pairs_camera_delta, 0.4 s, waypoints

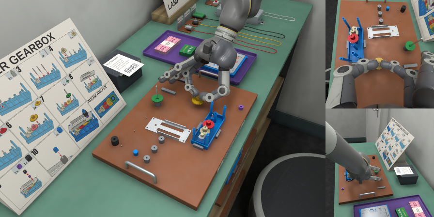R 101 -34 833, -38 89 24, -78 -45 43, 3, tips 0 -16 158, 30 114 166, 0 11 160, -30 113 166. Camera 624, -5 -71 -70

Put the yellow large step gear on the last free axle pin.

position x=+9 y=-12 z=-54 rotation rx=-0.4 ry=+1.0 rz=+0.5 grip=-3 thumb thumb_x=+0 thumb_y=+2 thumb_z=-1 index index_x=+0 index_y=-4 index_z=+2 middle middle_x=+0 middle_y=-4 middle_z=-2 ring ring_x=+0 ring_y=-5 ring_z=+4
